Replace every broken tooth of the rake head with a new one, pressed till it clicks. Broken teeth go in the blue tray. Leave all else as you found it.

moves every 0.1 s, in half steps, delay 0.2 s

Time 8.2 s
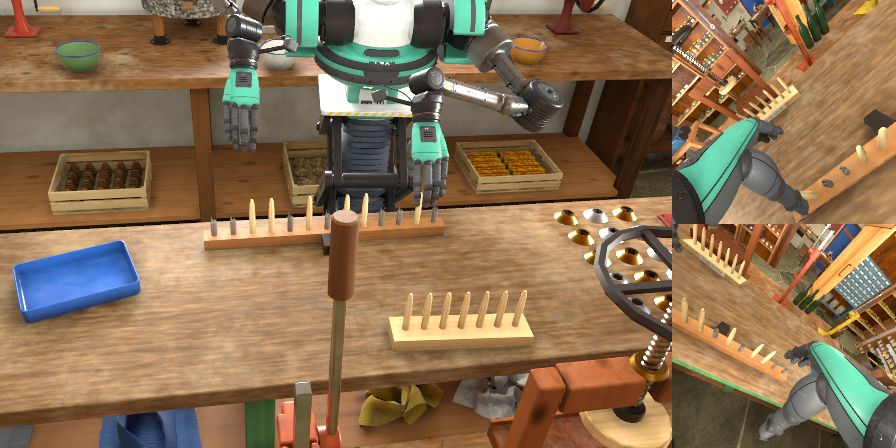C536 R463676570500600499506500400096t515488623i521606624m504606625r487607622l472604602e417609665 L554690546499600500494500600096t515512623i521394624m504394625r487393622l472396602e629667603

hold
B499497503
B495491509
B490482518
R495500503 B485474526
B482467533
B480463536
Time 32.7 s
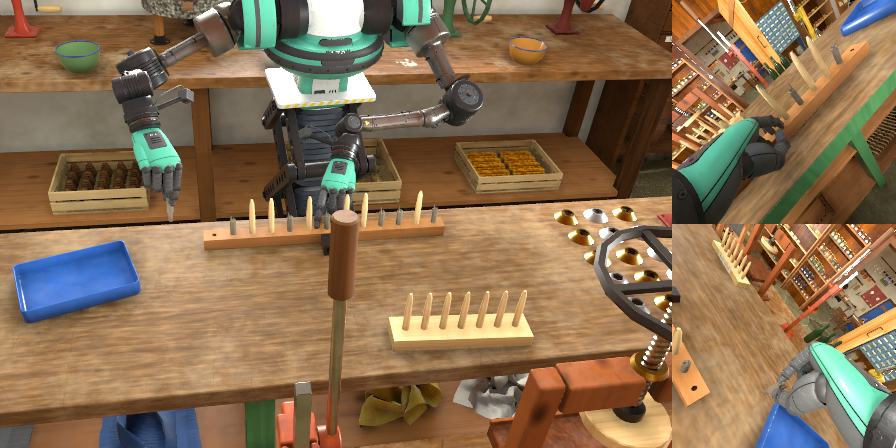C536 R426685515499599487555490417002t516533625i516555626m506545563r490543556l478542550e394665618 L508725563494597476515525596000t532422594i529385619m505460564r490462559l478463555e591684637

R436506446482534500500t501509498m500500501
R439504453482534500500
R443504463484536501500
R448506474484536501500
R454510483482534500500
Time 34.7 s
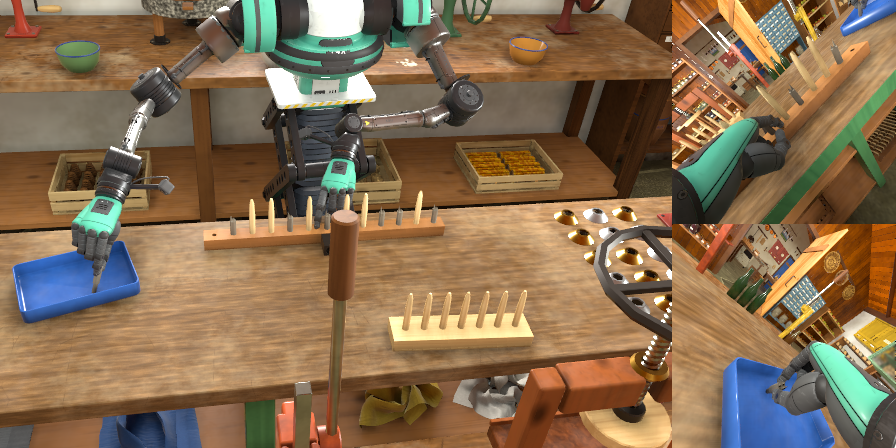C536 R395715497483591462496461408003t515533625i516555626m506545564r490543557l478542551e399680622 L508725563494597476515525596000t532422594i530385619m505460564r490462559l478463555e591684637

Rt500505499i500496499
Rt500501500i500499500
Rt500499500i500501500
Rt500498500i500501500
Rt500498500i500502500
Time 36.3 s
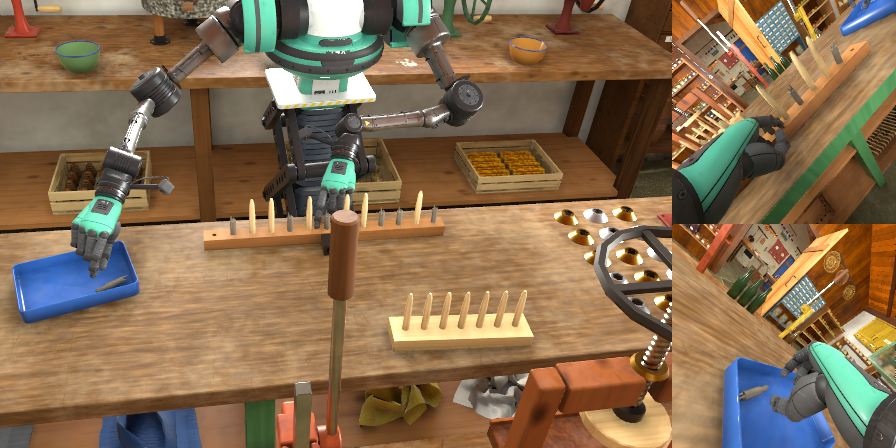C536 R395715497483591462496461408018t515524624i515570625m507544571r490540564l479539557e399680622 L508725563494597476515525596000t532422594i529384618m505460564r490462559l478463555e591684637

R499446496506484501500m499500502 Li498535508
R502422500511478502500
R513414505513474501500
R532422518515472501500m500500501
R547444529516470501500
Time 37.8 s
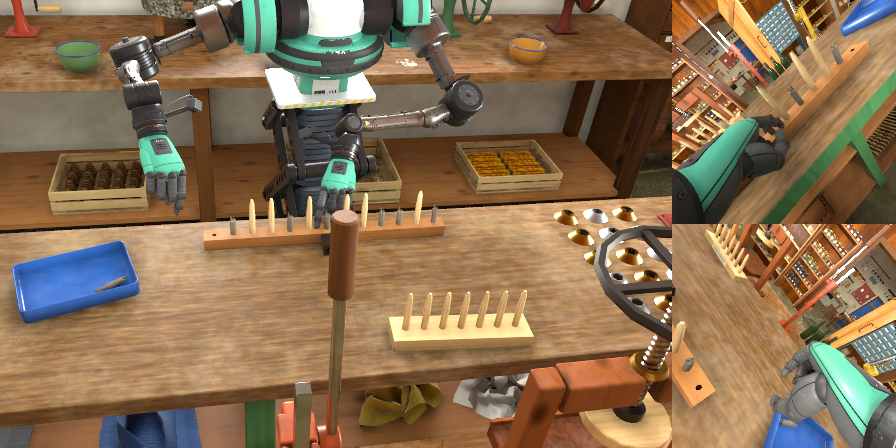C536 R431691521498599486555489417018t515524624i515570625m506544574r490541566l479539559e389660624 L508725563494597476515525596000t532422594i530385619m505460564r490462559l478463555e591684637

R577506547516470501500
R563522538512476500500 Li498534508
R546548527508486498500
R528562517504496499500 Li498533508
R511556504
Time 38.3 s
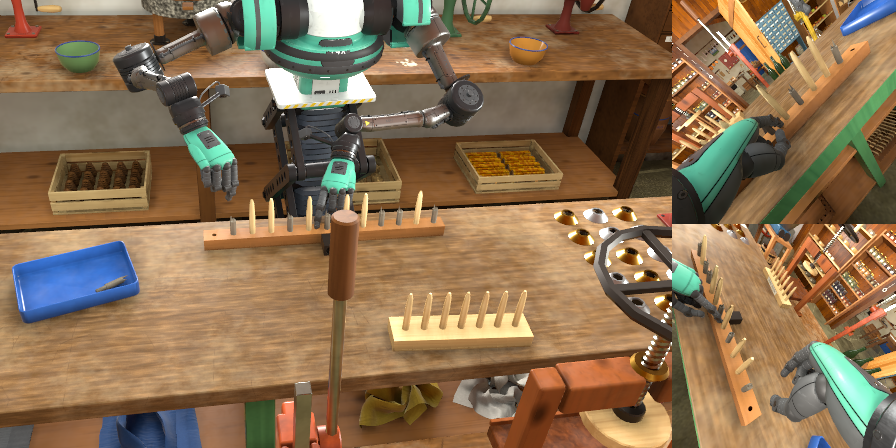C536 R452692535500600498575499434018t515524624i515570625m506544574r490541566l479539559e392664620 L508725563494597476515525596000t532422594i530385618m505460564r490462559l478463555e591684637

R502538498
hold
hold
hold
R499502496
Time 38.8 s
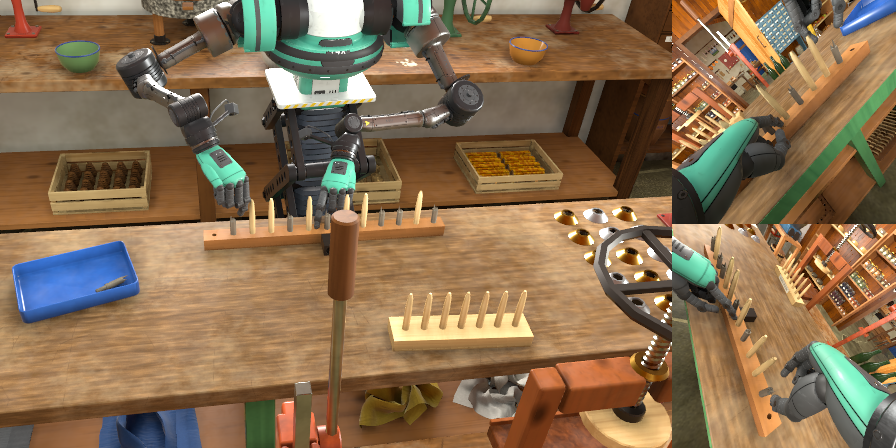C536 R456703538500600500576500435018t515524624i515570625m506544574r490541566l479539559e392668621 L508725563494597476515525596000t532422594i530384618m505460564r490462559l478463555e591684637

hold
Li497534508
hold
hold
Li498535508
hold
R501500496
hold
R499502494
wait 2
R500516498t500503500i500497500
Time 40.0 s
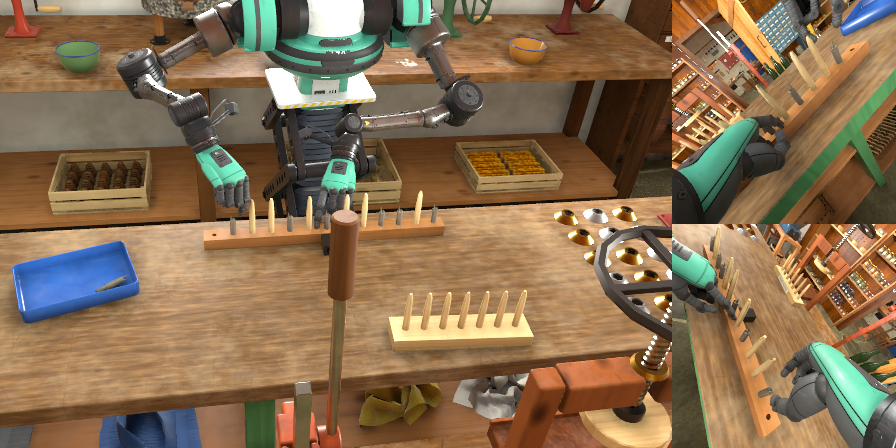C536 R456703537500600500576500435018t515524624i515570625m506544574r490541566l479539559e393668621 L508725563494597476515525596000t532422594i530384618m505460564r490462559l478463555e591684637

R500532498t500505500i500495500
R500546500t500505500
R500552500t500505500i500495500
R498546498t500504500i500495500
R498534498t500504500i501495500
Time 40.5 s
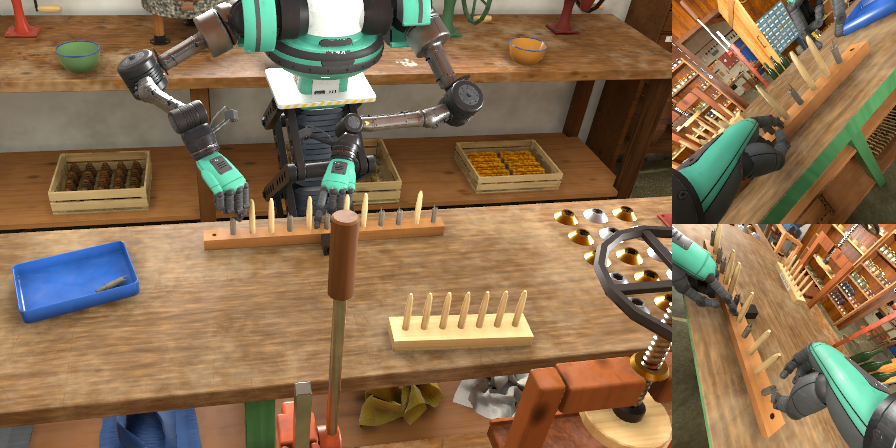C536 R456708538500600500576500435012t515528624i515566625m506544574r490541566l479539559e393669622 L508725563494597476515525596000t532422594i530384618m505460564r490462559l478463555e591684637

R500518498t500504500i501495500
Rt500504500i501495500
Rt499500500i500495500
Ri500495500
R499502496t500506498i500495498m500500499r500500499
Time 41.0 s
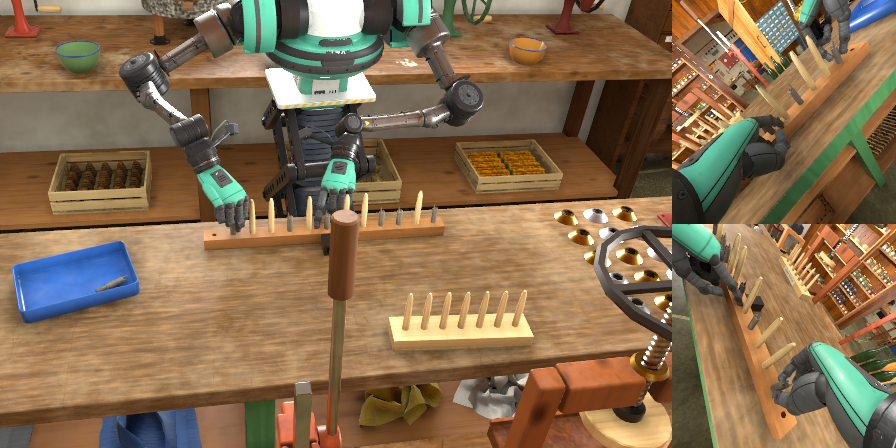C536 R456716538500600500576500435003t515533625i516559626m506544574r490541566l479539559e393671623 L508725563494597476515525596000t532422594i530384618m505460564r490462559l478463555e591684637

Rt502513496i502491496m500500497r500500497l500500498
Rt502517494i502487494l501500497
Rm500500497r500500497
Rt501515495i502487495m500500497r500500497l501501497
Rm500500497r500500497
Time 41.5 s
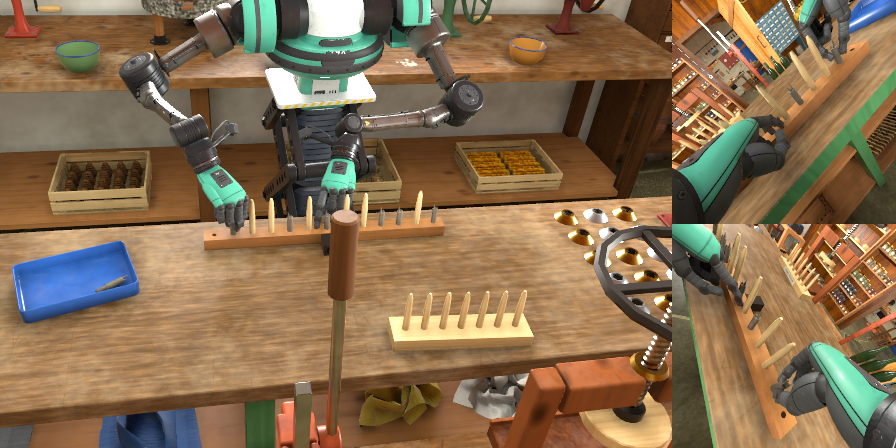C536 R456716538500600500576500435001t515534624i516557625m506544572r490540564l479539558e393671623 L508725563494597476515525596000t532422594i530384618m505460564r490462559l478463555e591684637

Rt502517494i503484493m500500497r500500497l500500498
Rt503526489i505475488m500500497r500500497l500500498
Rt503529488i505473487m500500497l500500498
R501496496m500500497r500501497l500501498
R502492498t504529488m500500497
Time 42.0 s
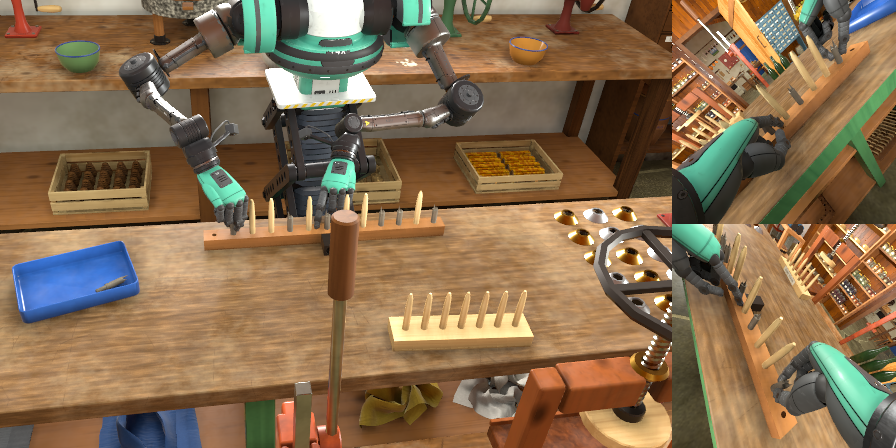C536 R456716538500600500576500435000t515535624i516556625m506544567r490540559l479540553e393671623 L508725563494597476515525596000t532422594i530384618m505460564r490462559l478463555e591684637

R502490498i505473486m500500497l500501499
R501486496m500501498r499501499l500501499
R501484496
R501482496
R500484498t504529487r500501499
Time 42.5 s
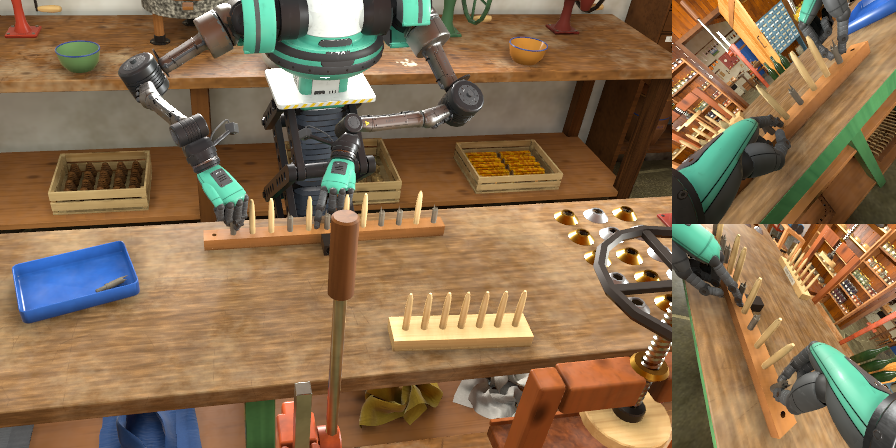C536 R456715538500600500576500435001t515535624i516556625m506545563r490542557l478541551e393671623 L508725563494597476515525596000t532422594i530384618m505460564r490462559l478463555e592684637

hold
R502484498
hold
R500490498
Rt505533484i506471484
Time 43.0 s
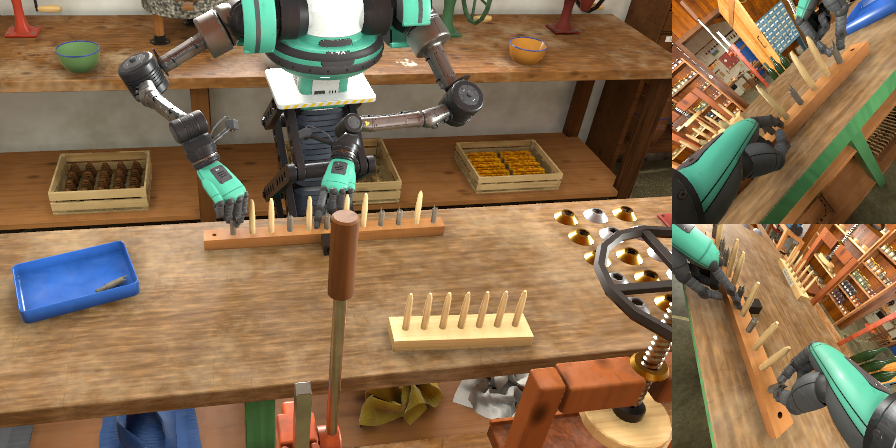C536 R456712538500600500576500435001t515535624i516556625m506545563r490543556l478542551e393670623 L508725563494597476515525596000t532422594i530384618m505460564r490462559l478463555e592684637

Rt506536482i507468481
Rt506536481
R502492498
R502488498
hold
Li497535507
R498512498
hold
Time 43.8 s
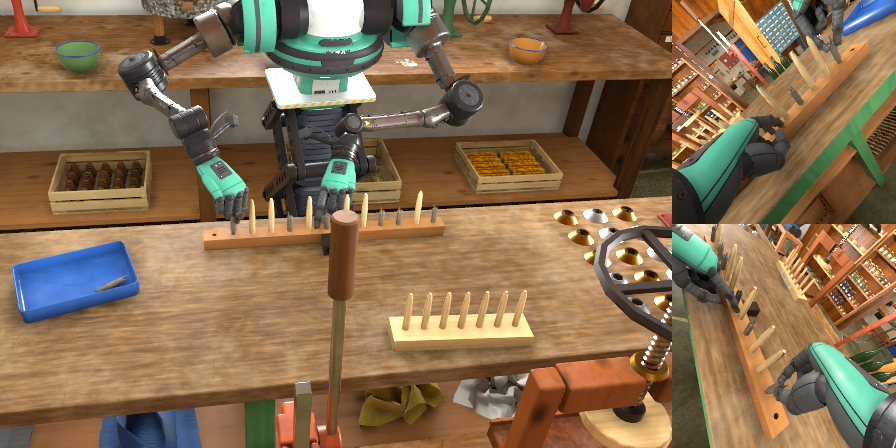C536 R456710538500600499576499435000t515536624i516556625m506545563r490543556l478542551e393670623 L508725563494597476515525596000t532422594i530384618m505460564r490462559l478463555e592684637

R500506498
R502498498t505532485i506469483
R500482498t504525490i505476489m500500499 Li498534507
R500460498t503520493i503481492
R499432496t503516494i503485493
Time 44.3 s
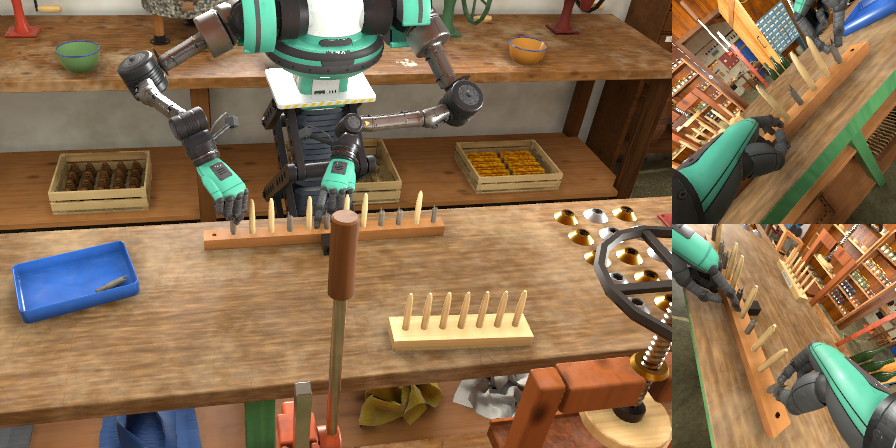C536 R456711538500600500576500435000t515536624i516556625m506545563r490543556l478542551e393670623 L508725563494597476515525596000t532422594i529385619m505460564r490462559l478463555e591684637

R497416495t503514495i502487495 Li498533508
R485412485t503512496i502489496
R470420472498504500500t502511497i502490497
R450446455494514499500t501509497i501491497
R433476444489524498500t501509498 Li498534508
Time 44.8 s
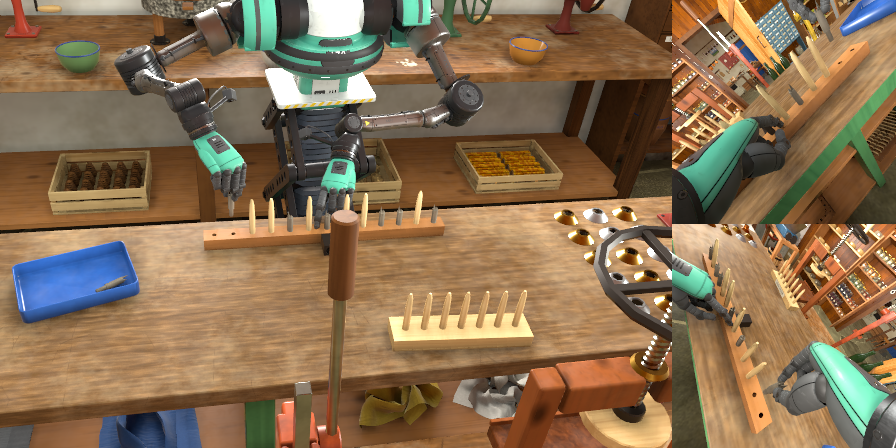C536 R455693537500600500576500435002t515535624i516557625m506545562r490543556l478542551e392665620 L508725563494597476515525596000t532422594i529384618m505460564r490462559l478463555e591684637

R424496436487528499500t501508498i501492497
R419502433486528501500m500500501e491488508
R416504431486528501500i501493498e496492503
R416502429486528501500t501508498e502498498
R416502431485528499500m500499501
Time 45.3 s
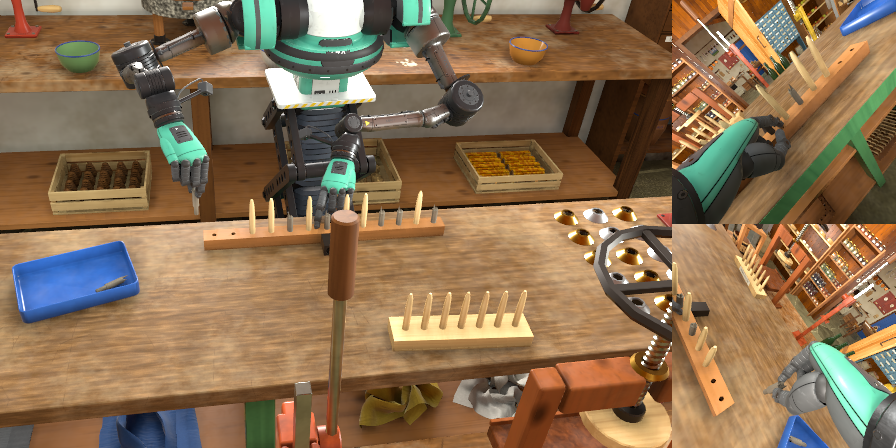C536 R437685523500600490562492422002t516534625i516557625m506545562r490543556l478542551e391661620 L508725563494597476515525596000t532422594i529384618m505460564r490462559l478463555e591684637

R417504433485530499500r500500501
R420504439485532499500t500507498l500500501
R424504446484532501500 Li498535508
R419504453484532501500
R414504460484532499500
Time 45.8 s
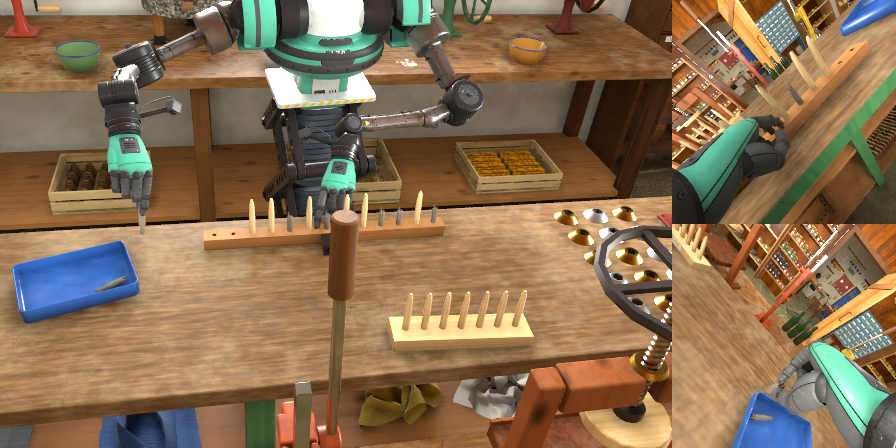C536 R414685507497598478539481410002t515535625i516558626m506544564r490542557l478542551e392662618 L508725563494597476515525596000t532422594i530384618m505460564r490462559l478463555e591684637

R419506476484532499500
R431510492484534501500
R447520501484534501500
R460536504484530499500
R470566504490520500500
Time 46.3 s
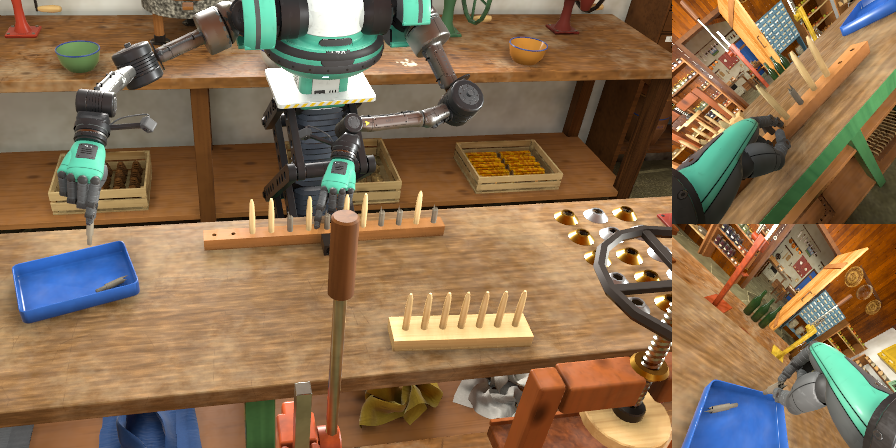C536 R393686500488594467511468406002t515535624i516558626m506544564r490543557l478542552e391662621 L508725563494597476515525596000t532422594i530384618m505460564r490462559l478463555e591684637

R476592503
R485602499500502500500
R493598497
R499578496
R500552498
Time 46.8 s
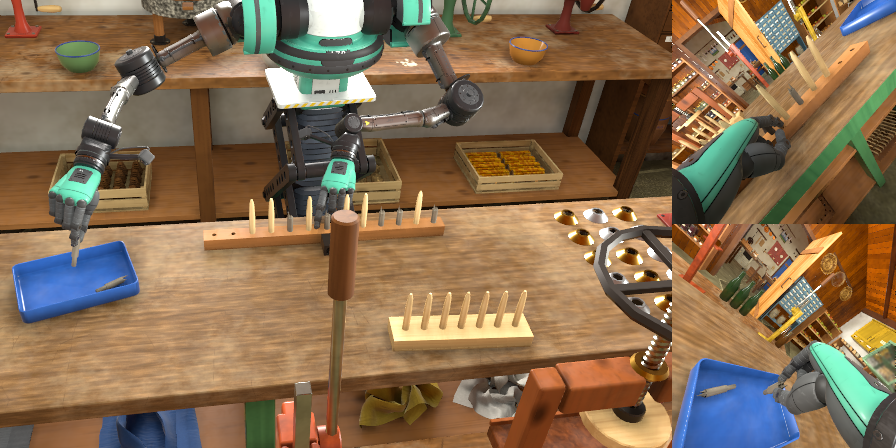C536 R385703501483591461497460408002t515535624i516558626m506544564r490543557l478542552e391669626 L508725563494597476515525596000t532422594i530384618m505460564r490462559l478463555e591684637

R500528498
hold
hold
hold
hold
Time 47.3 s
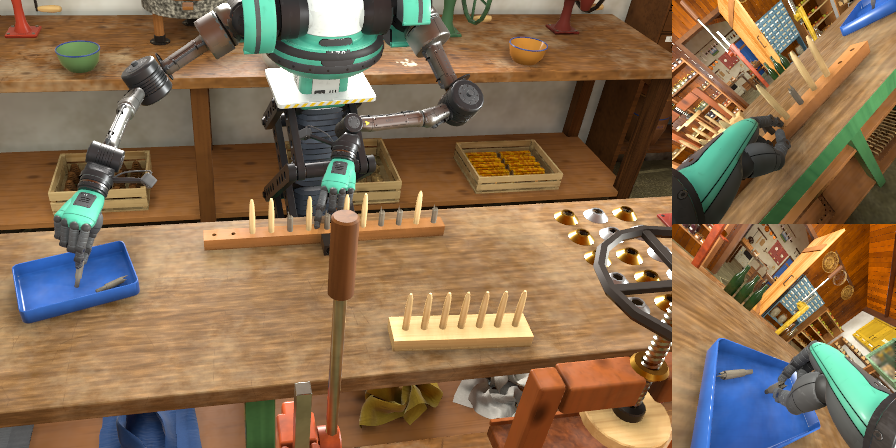C536 R385714501483591461497460408002t515535624i516558626m506544564r490543557l478542552e394675626 L508725563494597476515525596000t532422594i530384618m505460564r490462559l478463555e591684637

Rt500503499i500496499
Rt500499500i500499500
Ri500501500
Rt500499500i500502500
R501502496t500498500i500502500 Li497535508
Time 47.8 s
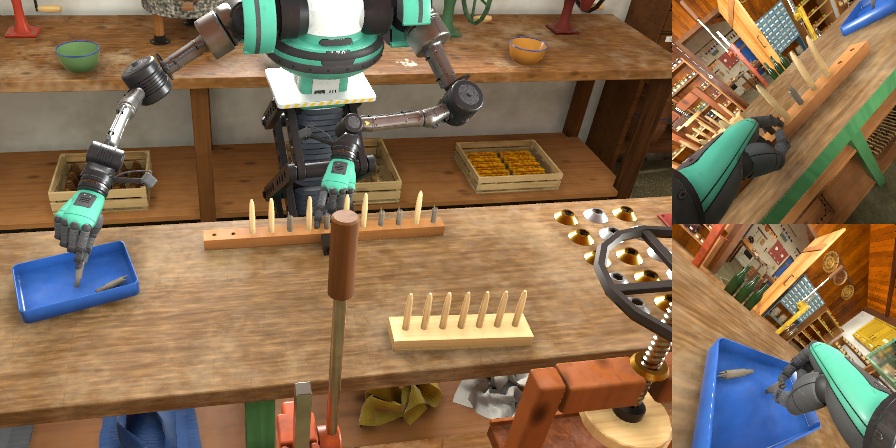C536 R385715501483591461497460408003t515533625i516559626m506544564r490543557l478542552e394675626 L508725563494597476515525596000t532422594i530384618m505460564r490462559l478463555e591684637

Rt500497500i499503500
Rt500492500i499508500m500500502r500500502l500500501
Ri499509500m500500504r500500504l501497503
Rm500499504r500499504l501498504
Rm500497505r500500504l500499502
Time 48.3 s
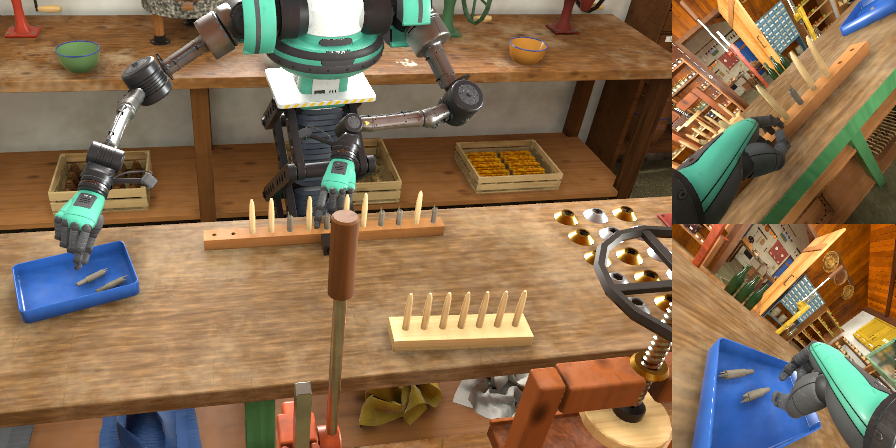C536 R385715501483591461497460408012t515528625i515565626m506544565r490542558l478541552e394675626 L508725563494597476515525596000t532422594i529384618m505460564r490462559l478463555e591684637

Rm500498504r500500502l500500502
Rm500499504r500500502
Rr500500502l501500502
hold
Rm500501501r500499501l500500502
Rm500501501r500499501l500500502
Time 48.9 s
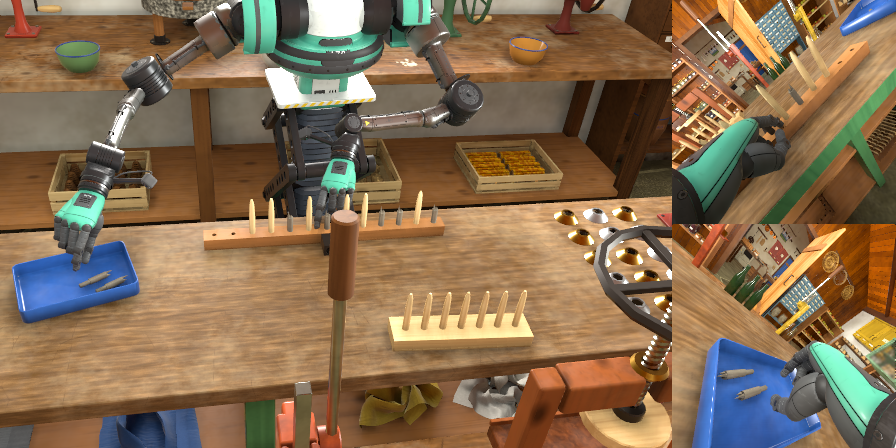C536 R385715501483591461497460408016t515524625i515570626m507542572r490542564l479539557e394675626 L508725563494597476515525596000t532422594i529384618m505460564r490462559l478463555e591684637

R499490496502496500500
R499468496504490501500m500501501r500499501
R499438496509482502500
R503416495515474501500
R519410492516470501500 Li498535508
R545424489516466501500
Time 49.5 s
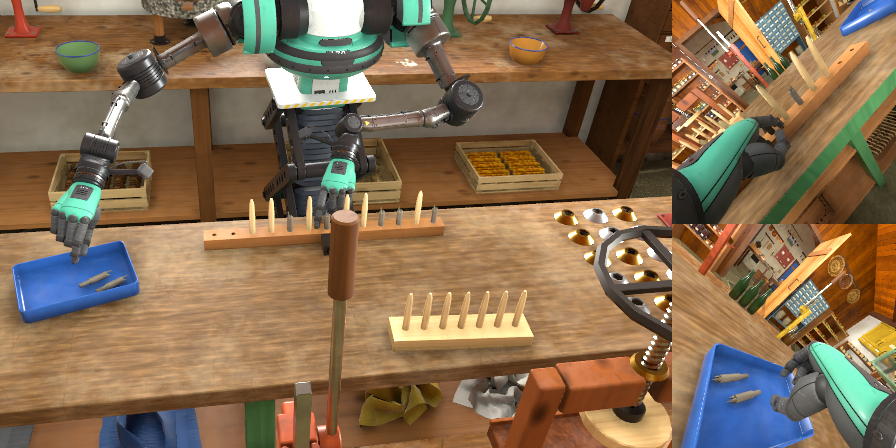C536 R385708501485592463504463407017t515524625i515570626m507543573r490540565l479539559e391668625 L508725563494597476515525596000t532422594i529384618m505460564r490462559l478463555e591684637

R574452491516468499500
R596478501512474500500
R607496515511478502500
R608504529513478501500
R606504537512478500500
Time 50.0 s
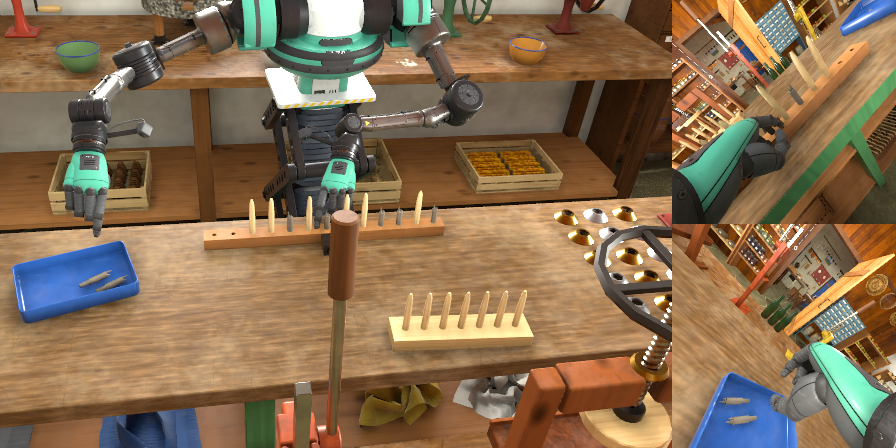C536 R400691501494596473529476407017t515524625i515570626m507543574r490540566l479539559e392661618 L508725563494597476515525596000t532422594i529384618m505460564r490462559l478463555e591684637

R603504544512476500500
R602502548512478500500
R600502551512480500500
R598502551510480500500
R598502551510480498500
